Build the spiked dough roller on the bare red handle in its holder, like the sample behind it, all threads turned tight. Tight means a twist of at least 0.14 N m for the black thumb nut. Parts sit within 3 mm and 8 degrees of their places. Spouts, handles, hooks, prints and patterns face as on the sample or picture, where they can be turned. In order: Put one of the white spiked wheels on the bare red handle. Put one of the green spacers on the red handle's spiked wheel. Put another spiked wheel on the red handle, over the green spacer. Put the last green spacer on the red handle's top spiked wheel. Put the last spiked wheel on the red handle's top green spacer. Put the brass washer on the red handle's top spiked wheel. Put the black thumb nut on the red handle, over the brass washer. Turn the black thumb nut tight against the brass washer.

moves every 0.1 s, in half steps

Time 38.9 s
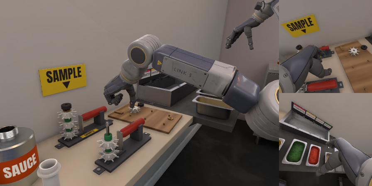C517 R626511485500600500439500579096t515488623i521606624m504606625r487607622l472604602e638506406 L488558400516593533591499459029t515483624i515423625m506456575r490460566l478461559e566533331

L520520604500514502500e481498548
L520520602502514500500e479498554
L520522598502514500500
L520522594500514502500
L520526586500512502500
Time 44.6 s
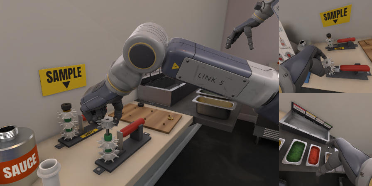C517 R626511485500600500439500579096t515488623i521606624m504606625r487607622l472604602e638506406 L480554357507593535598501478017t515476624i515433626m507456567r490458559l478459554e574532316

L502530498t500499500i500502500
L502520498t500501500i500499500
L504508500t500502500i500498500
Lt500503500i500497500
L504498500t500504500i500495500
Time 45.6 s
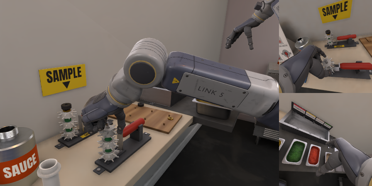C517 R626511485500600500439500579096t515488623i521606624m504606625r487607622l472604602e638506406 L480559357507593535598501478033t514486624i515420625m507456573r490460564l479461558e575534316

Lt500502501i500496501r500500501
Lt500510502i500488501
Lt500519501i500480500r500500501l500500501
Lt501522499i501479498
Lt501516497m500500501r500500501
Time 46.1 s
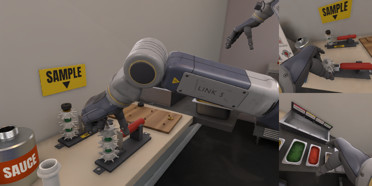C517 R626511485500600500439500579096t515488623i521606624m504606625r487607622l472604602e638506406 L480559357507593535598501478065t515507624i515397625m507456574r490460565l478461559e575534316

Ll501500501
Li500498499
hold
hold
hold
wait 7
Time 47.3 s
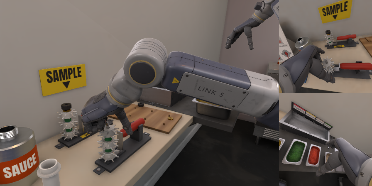C517 R626511485500600500439500579096t515488623i521606624m504606625r487607622l472604602e638506406 L480559357507593535598501478069t515512623i516399625m507456574r490460566l479461560e575534316

L502494500t500498501i499500500
L504476500t500485501i500508500
L508458506498500500500t500483499i500511500
L527458529496502502500i500510497
L547472555492506504500t500491493i500510489
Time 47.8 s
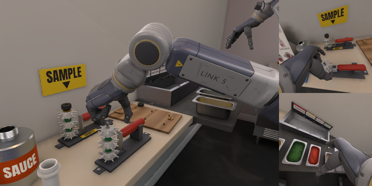C517 R626511485500600500439500579096t515488623i521606624m504606625r487607622l472604602e638506406 L484552361506594533597502477046t515495622i515411624m507456575r490460566l479461560e575532315

L562500571490508502500t500489486i500512482e516518496
L566518579490508502500t501490485i501510485e516524500
L568528578490510502500t501489489i501510492e514528506
L568528578490510502500t500498497i500499500e510528512
L568528578490508504500t500495498i501504499m500500498r500500499l500500499e506524516
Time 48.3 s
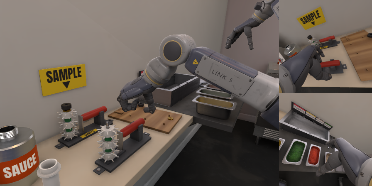C517 R626511485500600500439500579096t515488623i521606624m504606625r487607622l472604602e638506406 L501558382506597523595502469026t516482607i516424608m507456574r490460566l479461560e579539316

L568526578488508504500t500498499i500501499m499500500r500501500l500500499e502520518
L566526579488510504500i501505499m500500499r500500499e496518522
L566528579490510502500t500497499i500505499m500500497r500500497l500500498e493516526
L568528576490508502500t500500501i500500501m500500501r500500501l500500501e489514530
L566528577490508502500t500499500i500501500m500500501r500500501l500500501e487512534
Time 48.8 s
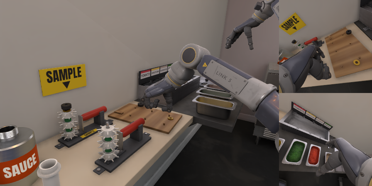C517 R626511485500600500439500579096t515488623i521606624m504606625r487607622l472604602e638506406 L519566403504599512592501462021t516478606i517429607m506457573r490460565l478461559e578544322

L564528575490510504500i500499501m500500502r500500502e485512538
L562530571490508504500i500502500e483510540
L555532563492506502500t501499500i500500501
L547534553492506502500
L533530535i500499500
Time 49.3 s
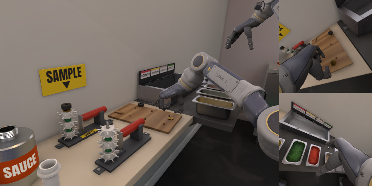C517 R626511485500600500439500579096t515488623i521606624m504606625r487607622l472604602e638506406 L533575420501600503589500455020t517477606i517429608m506456574r490460566l478461559e575547332

L518524520498502500500
L508516508
L504510502
L504504500
hold
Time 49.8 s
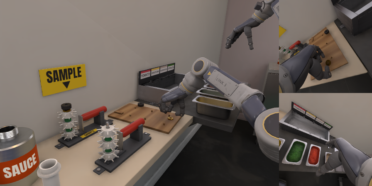C517 R626511485500600500439500579096t515488623i521606624m504606625r487607622l472604602e638506406 L534579421502600503589500455019t517477606i517429608m506456574r490460566l478461559e576549334

hold
hold
L502508500
L502520500
L502524500
L500520500e504502498
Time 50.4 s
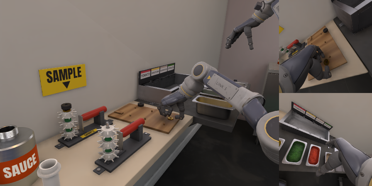C517 R626511485500600500439500579096t515488623i521606624m504606625r487607622l472604602e638506406 L534583422502600503589500455019t517477606i517429608m506456574r490460566l478461559e577551334

L502514500
L502508498
hold
hold
Lt500496501i500504501
hold
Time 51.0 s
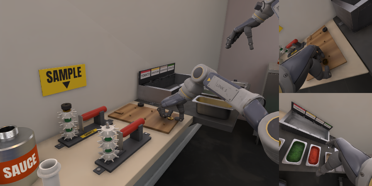C517 R626511485500600500439500579096t515488623i521606624m504606625r487607622l472604602e638506406 L534584422501600504589500455019t517477606i517429607m506456574r490460566l478461559e578551333

Lt500496500i500504500
Lt500497500i500505500
L502504500
L502504500t500498500i500504500
Lt500497500i500504500
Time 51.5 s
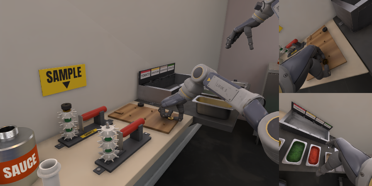C517 R626511485500600500439500579096t515488623i521606624m504606625r487607622l472604602e638506406 L534584422502600503589500455011t517473606i518436607m506456574r490460566l478461559e578551334

Li500504501
Lt500496501i500504501
Lt501500500i500501500
Lt501498498i501502498m500500497r500500497l501500497
hold
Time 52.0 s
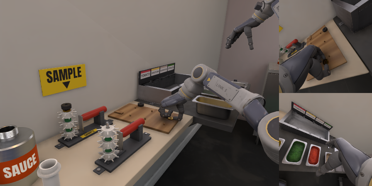C517 R626511485500600500439500579096t515488623i521606624m504606625r487607622l472604602e638506406 L534584422501600504589500455009t517471606i518438607m506456573r490460565l478461559e578551334

Lt500496499i500504499m500500497r500500497
Lm500500497r500500497l501499498
hold
Li501505499m500500497r500500497l500500498
Lm500500497r500500497l500500498
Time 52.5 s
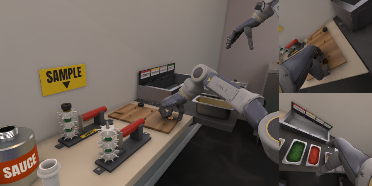C517 R626511485500600500439500579096t515488623i521606624m504606625r487607622l472604602e638506406 L534584422501600504589500455008t517470606i518437607m506456569r490460561l479460555e578551333

hold
Lm500500497r500499498l500499498
L504502500
L504494500498502500500
L502482500m500499499r500499499
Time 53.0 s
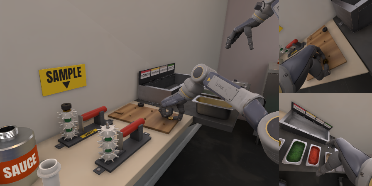C517 R626511485500600500439500579096t515488623i521606624m504606625r487607622l472604602e638506406 L534584422502600503589500455008t517470607i518437608m506456565r490459558l478459552e578551334

L498454496500500500500
L494432488500498500500
L475426467500496500500e476464485
L457432443500494500500e485464468
L440450425500492500500e499472460
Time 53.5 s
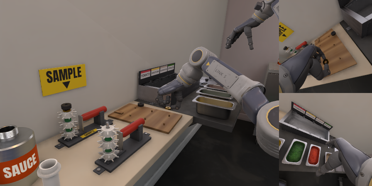C517 R626511485500600500439500579096t515488623i521606624m504606625r487607622l472604602e638506406 L528569415502600503590500457009t517470607i518437608m506455564r490458558l478459552e573544330

L434466417500490500500e507480460
L432474416500490500500e507482462
L434474417500490500500e507480466
L434474417500490502500e505478472
L432474416500490502500e501478476
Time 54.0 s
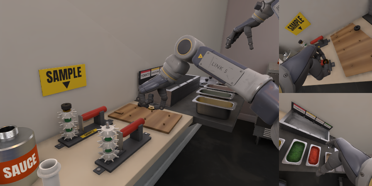C517 R626511485500600500439500579096t515488623i521606624m504606625r487607622l472604602e638505406 L511562394502600503593500465009t517470607i518437608m506455564r490458558l478459552e575538320

L432474416500490500500e498476480
L434474415500492500500e496474484
L434474417500492502500e494472486
L436476419500490502500e490472490
L440480425498490502500e488474496
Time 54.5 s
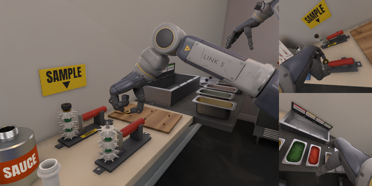C517 R626511485500600500439500579096t515488623i521606624m504606625r487607622l472604602e638506406 L491555369501600503596500474009t517470607i518437608m506455564r490458558l478459552e574531316

L449484435498492502500e488476500
L463494453500494500500
L475500467
L488504482500498502500
L496506492
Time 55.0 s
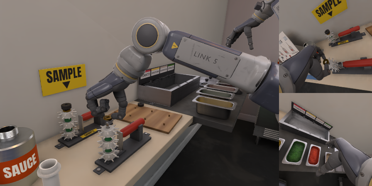C517 R626511485500600500439500579096t515488623i521606624m504606625r487607622l472604602e638505406 L480554357501600503598500478009t517470607i518437608m506455564r490458558l478459552e572527316

hold
hold
hold
L504500500504500496500
L504504500508500492500
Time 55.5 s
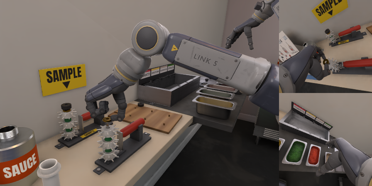C517 R626511485500600500439500579096t515488623i521606624m504606625r487607622l472604602e638505406 L480555357502600504598499478009t517470607i518437608m506455564r490458558l478459552e572528316

L504508500506500494500
L504512500
L504514500
L502512500t500498499i500504498r500499500
L502510500t500499500i500501500r500499500
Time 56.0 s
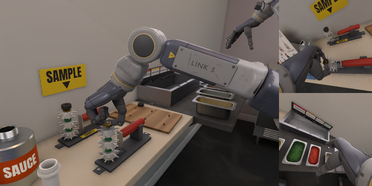C517 R626511485500600500439500579096t515488623i521606624m504606625r487607622l472604602e638505406 L481558357505600507598497478009t517470607i518437608m506455564r490458557l478459552e572529317

L502508500t500501500i500499500r500501500
Lt500503500i500498500r500501500
Lt500504501i500496500
Lt499506500i499493500m500500502r500500502l500500501
Lm500501505r500500503l500500503
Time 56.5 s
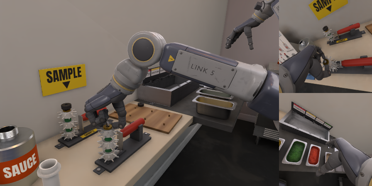C517 R626511485500600500439500579096t515488623i521606624m504606625r487607622l472604602e638505406 L480560357505600507598497478015t517474607i518433608m506455564r490459558l478459552e572530317

Lm500501507r500501503l500501503
L504498500m500501507r500500502
L504494500t500503499i500496499m500500505r500500502l500500502
L504474500t499506500i499493499r500500502l500500502
L502454500
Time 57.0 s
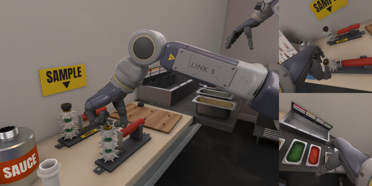C517 R626511485500600500439500579096t515488623i521606624m504606625r487607622l472604602e638505406 L481558357505600507598497478023t516480606i517426607m506456573r490459562l478460556e572529317

L502448500t500503500m500500501r500500502l500500502e488470496
L504454500e488470496
L504470500r500500502
Lr500501502l501501502
L502498500
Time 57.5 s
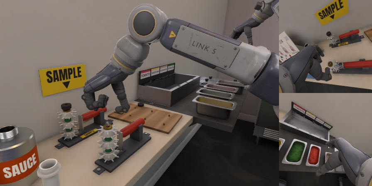C517 R626511485500600500439500579096t515488623i521606624m504606625r487607622l472604602e638506406 L481549357505600507598497478028t516483606i516423607m506457574r490459564l478460558e570524316

hold
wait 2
Lt500501501i500499502m500500501
Lt501505508i500493510m499499511
Lt502514515i502483517m498486535
Lt498523515i505476514m499463547
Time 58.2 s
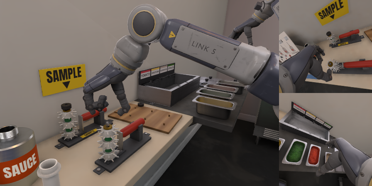C517 R626511485500600500439500579096t515488623i521606624m504606625r487607622l472604602e638506406 L481549357505600507598497478046t518492618i516409622m505452598r491460566l479461560e570524316

Lt498523509i507481507m501442538
Li506493501m502451517
Li504497499m501471502
Lt500503500m500489499
hold
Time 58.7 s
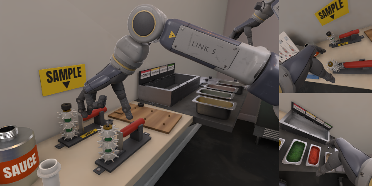C517 R626511485500600500439500579096t515488623i521606624m504606625r487607622l472604602e638506406 L481549357505600507598497478096t515511623i524398625m506395625r491460566l479461560e570524316

hold
L509502524500502500500t500489501i500506500m500509500
L515506552i500510500m500512500
L522512580498504502500t500486501m500511500
L526514595496506502500t499488500i500509499m500511500
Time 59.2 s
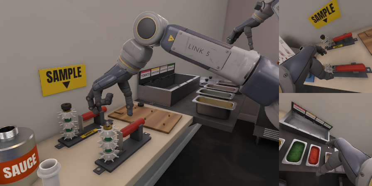C517 R626511485500600500439500579096t515488623i521606624m504606625r487607622l472604602e638506406 L484551370504600506597497476077t515499624i524408626m506405626r491460566l479461560e569526319

L528516605498506502500t499487500i500511500m500512500e481508536
L528518605498506502500t500487500i500512500m500512500e479504538
L526516605498506502500t500488500i500512500m500512500e479504544
L526516605498506502500t500499500i500501500m500501500e477504553
L528516605498506502500t500495499i500502499m500503499r500499498l500500498e477502557
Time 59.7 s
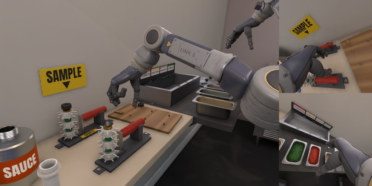C517 R626511485500600500439500579096t515488623i521606624m504606625r487607622l472604602e638505406 L490556399503600503596498471049t515485625i524421625m506419626r491460566l479461560e563527330

L528516605498506502500t500498500i500503500m500505500r499500500l500500499e479502558
L528516605500506502500i500504500m500504500e479500564
L528518605500504502500l500500501e482498568
L528518605498504502500t500497500i500501500m500501500
L526516605498506502500t501493499i500503500m500504499r500499498l500500498
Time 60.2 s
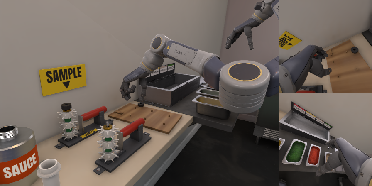C517 R626511485500600500439500579096t515488623i521606624m504606625r487607622l472604602e638506406 L497562428502600501594499466041t515481624i524425625m506424625r490460566l478461559e558527348

L526516603498506502500t500498500i500501500m500502500r500499500l501500500
L526518599498506502500t500502500
L524522589498506502500r500500502e502492570
L522526578500504502500e503492564
L515526556500502502500
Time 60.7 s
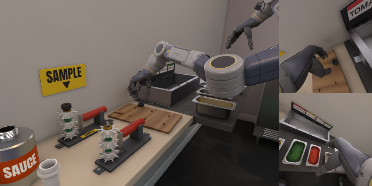C517 R626511485500600500439500579096t515488623i521606624m504606625r487607622l472604602e638506406 L502567451501600500592499462040t515481624i524425625m506425625r490460566l479461559e558525368

L511522532500502502500
L506516514
L504510504
hold
hold
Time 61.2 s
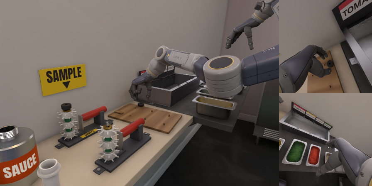C517 R626511485500600500439500579096t515488623i521606624m504606625r487607622l472604602e638506406 L503572456500600500592500461041t515481624i524425625m506425625r490460566l479461560e559526372

L504498500
hold
L504500500
L502510500
L502522500
L502526498
L504524500t500496500i500504500m500504500
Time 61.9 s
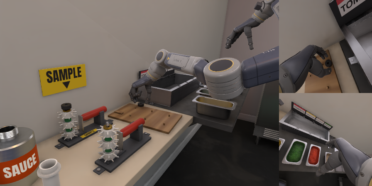C517 R626511485500600500439500579096t515488623i521606624m504606625r487607622l472604602e638506406 L503576456500600500592500461041t515481624i524425625m506425625r490460566l479461560e560528372

L504516500t500492500i500508500m500508500
L504508500t500494499i500502499m500503499r500500499
Lt500498500i500502500m500503500r501500500
L502500498t500497500i500504500m501505500
Li500503501m500504501
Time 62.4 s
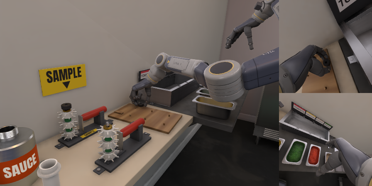C517 R626511485500600500439500579096t515488623i521606624m504606625r487607622l472604602e638506406 L504579456500600500592500461029t515475624i524430625m506431625r490460566l479461559e560530373

Lt500497500i500504500m500504500r499500500
Li500501500m500502499
Lt500492498i499503499m500504498r499500497l500500498
L504494500t501489497i499504498m500505497r500500497l500500497
L504474500t501488497m500505498r500500497
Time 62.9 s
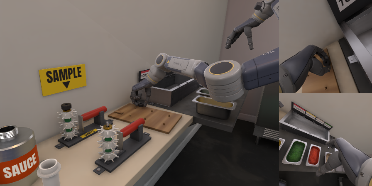C517 R626511485500600500439500579096t515488623i521606624m504606625r487607622l472604602e638506406 L504579456500600500592500461023t515473624i523434625m506434625r490460564l479461558e560530373

L502448496t501488497i500505499m500506498r500500497l501499497
L497428476500498500500m500507498r500500497e486472482
L491420452500496500500i499506499l501499498e483470464
L484436426500494500500t500487496i499507498m499508497r500499497l500500498e487482444
L482460406500492500500t501486496l500500498e492496432
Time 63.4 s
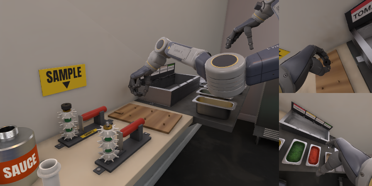C517 R626511485500600500439500579096t515488623i521606624m504606625r487607622l472604602e638506406 L501562446500600500593500464022t515472624i524435625m506435625r490460560l479460554e557524364

L478474396500490500500t501484496i499508498m500509497r500499497l500500498
L478478394500490500500t501482495m500510497l500499498
L480480394500490500500i499508498r500499498
L480480396500490500500e511500434
L480480396500490498500r500499499l500499499e513496436
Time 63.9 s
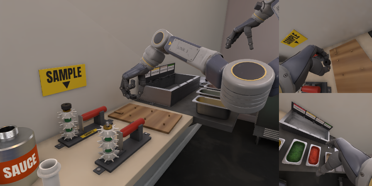C517 R626511485500600500439500579096t515488623i521606624m504606625r487607622l472604602e638505406 L495557418500600500596500473022t515472624i524435625m506435625r490458557l478459552e559526344

L478478396498490500500e515496440
L480480396498490500500e517498444
L480480396500492500500e519498448
L478478394500492500500e521496450
L478478396500490500500e519494456
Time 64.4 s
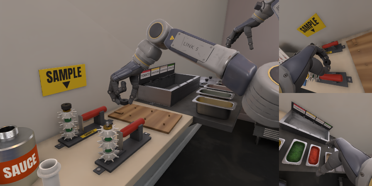C517 R626511485500600500439500579096t515488623i521606624m504606625r487607622l472604602e638505406 L488551389500600500598500481022t515472624i524435625m506435625r490458556l478458551e564525328

L480480398500490500500e519492458
L480482400498490500500
L482484408498492500500
L484490420500492500500
L489498440500494500500
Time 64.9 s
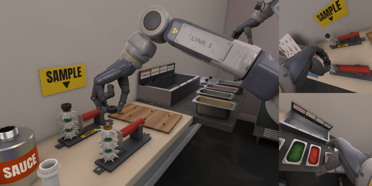C517 R626511485500600500439500579096t515488623i521606624m504606625r487607622l472604602e638506406 L482548363500600500599500490022t515472624i524435625m506435625r490458556l478458551e569524318

L495504460500496500500
L500506480
L500506492
hold
hold
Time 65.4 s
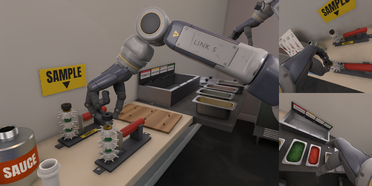C517 R626511485500600500439500579096t515488623i521606624m504606625r487607622l472604602e638506406 L481549358500600500600500491022t515472624i524435625m506435625r490458556l478458551e570525317

L504498500
hold
hold
L502502500
L502506500
L504508500
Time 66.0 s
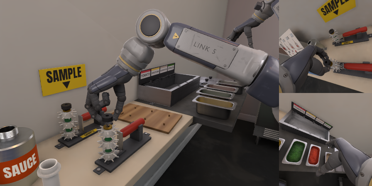C517 R626511485500600500439500579096t515488623i521606624m504606625r487607622l472604602e638506406 L481550358500600500600500491022t515472624i524435625m506435625r490458556l478458551e570525317

L504506500
L502506500
L502508500
hold
hold
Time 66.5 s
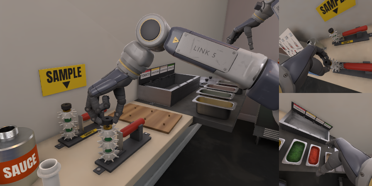C517 R626511485500600500439500579096t515488623i521606624m504606625r487607622l472604602e638506406 L481552358500600500600500491022t515472624i524435625m506435625r490458556l478458551e571526317

L504500500500512500500
L504498500500526500500e504494492
L504498500500546500500
L504500500500566500500
L504500498502582500500
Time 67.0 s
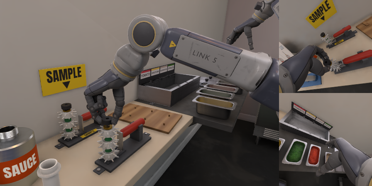C517 R626511485500600500439500579096t515488623i521606624m504606625r487607622l472604602e638506406 L481552357500600499591500459021t515472624i524435625m506435625r490458556l478458551e571525316

L504500498500590500500
L502500500500586500500
L502500500500574500500t500486496i499507498m500508497r500499499
L504498500500548500500t500494499i500503500m500503499r500499500
L504498500500522502500t500501500i500499500m500499500r500501500
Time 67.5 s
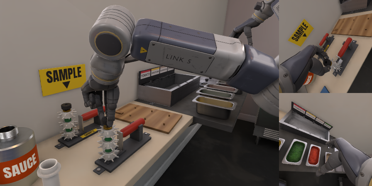C517 R626511485500600500439500579096t515488623i521606624m504606625r487607622l472604602e638506406 L481552357500600500544500410023t515473624i524435625m506435625r490457556l478458551e564518324

Lt500502500i500498500m500498500r500501500
Lt500503500i500496500m500497500
Lt500503500i500496500m500496500
Lt500505500i500495500m500492500r500501504l500501501
L504498500500500500500i500496500m500494500l501502505
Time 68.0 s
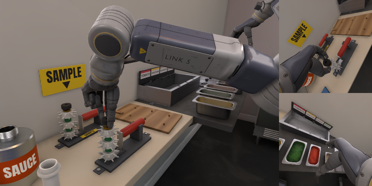C517 R626511485500600500439500579096t515488623i521606624m504606625r487607622l472604602e638506406 L481553357500600500542500409034t515478624i524429625m506428625r491459558l478459551e563518324

Lr500501507l500502504
L504496498500498500500l501502504
L502496498500478500500r500501503l500501504e512506482
L502498500500452500500r500500502
L506498502500428500500r500500502l500500503e535542467
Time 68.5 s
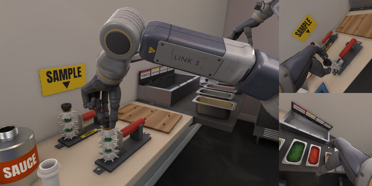C517 R626511485500600500439500579096t515488623i521606624m504606625r487607622l472604602e638506406 L481553357500600500563500422038t515479624i524427625m506426625r491460564l478461558e566521320

L506498502500410500500e530560489
L504498502500400500500r500500502e520554506
L500496502500398500500
L500496502500398500500
L502498502500396500500
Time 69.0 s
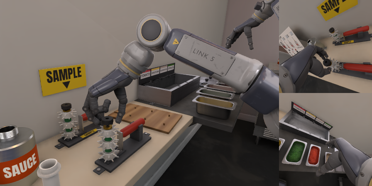C517 R626511485500600500439500579096t515488623i521606624m504606625r487607622l472604602e638506406 L481552358500600500600500504038t515479624i524427625m506426625r491460566l478461559e570531320

L502500502500396500500
L502498502498394500500e457474561
L502498500498394500500e450456569
L500496500498394500500t500499500i500502500m500502500
L502496500500408498500t500496500i500505500m500505500
